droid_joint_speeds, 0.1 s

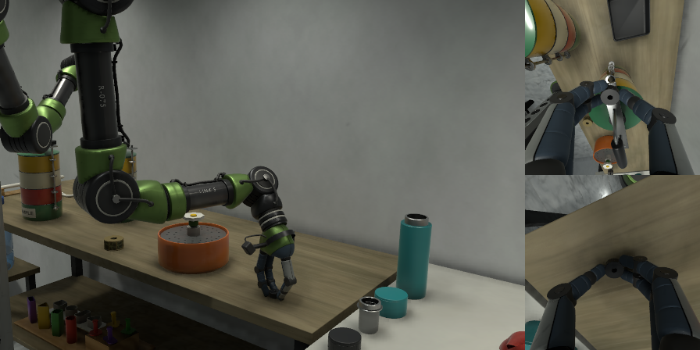R joints 19 -5 97 -40 -88 -94, 391 -405 818, 0 -1 -100, 26 97 -1, 18, tips 0 -17 145, 12 18 147, -12 18 147. L joints 28 22 104 27 -95 146, 569 426 1065, 0 0 -100, 96 -28 0, 16, tips 0 16 146, 12 -15 147, -12 -19 147. Torso joints 705. Base. Camera -538 -1051 1322, 79 58 -21, 60 -80 2

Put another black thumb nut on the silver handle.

[0.00, 0.00, 0.00, 0.00, 0.00, 0.00, 0.98, 0.000, 0.000, 0.000, 0.000, 0.000, 0.000, 0.000, 0.000, 0.000, 0.00, 0.00, 0.00, 0.00, 0.00, 0.00, 0.99, 0.000, 0.000, 0.000, 0.000, 0.000, 0.000, 0.000, 0.000, 0.000, 0.000, 0.000, 0.000, 0.00]
